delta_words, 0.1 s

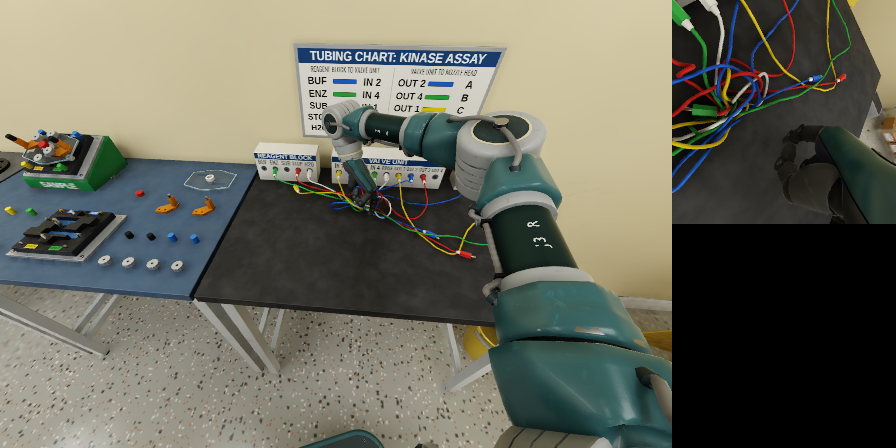R 37 449 492, -38 89 -25, 92 35 -16, 0, tips 33 78 94, 29 110 121, 5 40 64, -10 37 59, -22 37 54. Base. Head -14 46. Camera 536, 0 72 69, 100 0 0

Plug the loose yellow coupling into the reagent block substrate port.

R left 16 up 7 near 2 tipaway 4 ccw 13 tipright 2t500500501i500500500m500500500r500500501l500500500 B500500500 E499500
